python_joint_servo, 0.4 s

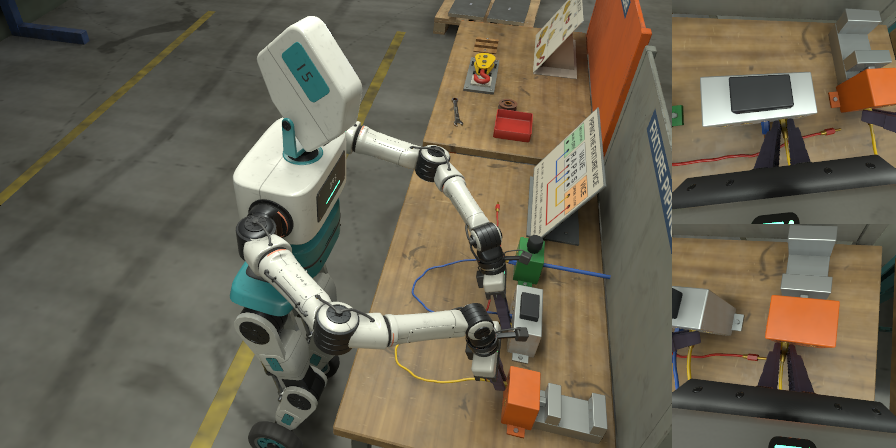R joints 88 38 -97 71 -92 60 -148, 651 -229 59, 34 15 -93, 7 -99 -14, 13. L joints 82 3 -88 58 -110 66 -116, 640 -42 59, 37 -18 -91, 7 -97 22, 13. Torso joints 377. Base. Camera 560 -1087 1270, -26 70 -67, 94 34 -1
right.servo_j([1.535, 0.656, -1.693, 1.234, -1.612, 1.051, -2.584])
right.gripper.move(0.013)
left.servo_j([1.434, 0.050, -1.536, 1.005, -1.920, 1.156, -2.021])
left.gripper.move(0.013)
torso.move(0.377)
base.move(0.000, 0.000, 0.000)

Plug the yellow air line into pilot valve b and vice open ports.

right.servo_j([1.540, 0.694, -1.699, 1.311, -1.654, 1.020, -2.531])
right.gripper.move(0.000)
left.servo_j([1.436, 0.084, -1.548, 1.088, -1.965, 1.139, -1.954])
left.gripper.move(0.000)
base.move(0.001, 0.000, 0.001)
